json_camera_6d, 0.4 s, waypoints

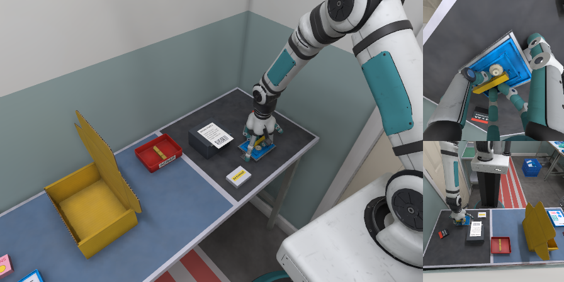R 179 -1 1071, 2 61 79, -68 -57 46, 21, tips 0 -21 146, 92 -30 144, 10 13 144, -11 15 145, -98 -31 141. Base. Camera 1582, 3 -70 -71
{"arm": {"position": [0.179, -0.001, 1.071], "rotation": [-0.735, 0.545, -0.403, -0.678, -0.570, 0.464], "gripper": 0.021, "thumb": [0.000, -0.021, 0.146], "index": [0.092, -0.030, 0.144], "middle": [0.010, 0.013, 0.144], "ring": [-0.011, 0.015, 0.145], "little": [-0.098, -0.031, 0.141]}, "base": [0.000, 0.000, 0.000]}

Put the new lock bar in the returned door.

{"arm": {"position": [0.179, -0.013, 1.047], "rotation": [-0.735, 0.546, -0.402, -0.678, -0.570, 0.465], "gripper": 0.015, "thumb": [0.000, -0.012, 0.142], "index": [0.107, -0.035, 0.134], "middle": [0.009, 0.011, 0.143], "ring": [-0.008, 0.011, 0.143], "little": [-0.109, -0.036, 0.132]}, "base": [0.000, 0.000, 0.000]}
